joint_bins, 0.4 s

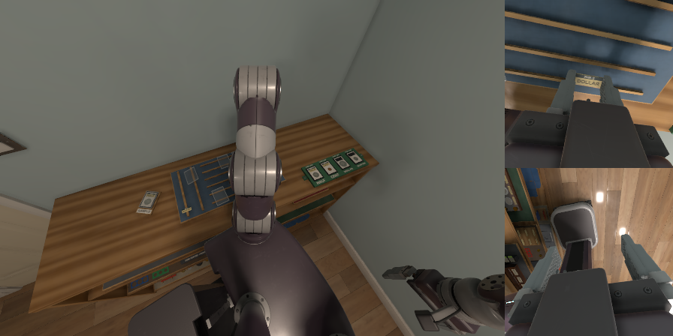R joints -3 -11 24 126 0 41 3, 303 -174 192, 0 0 -100, 0 -100 0, 94. L joints 57 10 35 125 -6 10 32, 192 398 55, -1 1 -100, 99 -13 -1, 40. Torso joints 733. Base. Head 59 56. Camera -23 62 736, 29 47 -83, 85 -52 0

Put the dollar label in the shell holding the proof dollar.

128 128 128 128 128 128 128 255 62 147 119 96 130 149 191 102 128 128 128 128 128 128
